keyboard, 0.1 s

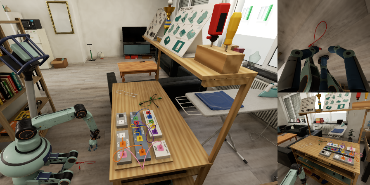R -521 1293 956, -23 96 -16, 47 -3 -88, 30, tips 0 -23 146, 20 11 147, -20 12 146. Base. Camera 1580, 0 50 87, 100 0 0

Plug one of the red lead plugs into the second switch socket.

> a3 f23 s3 e1 x1
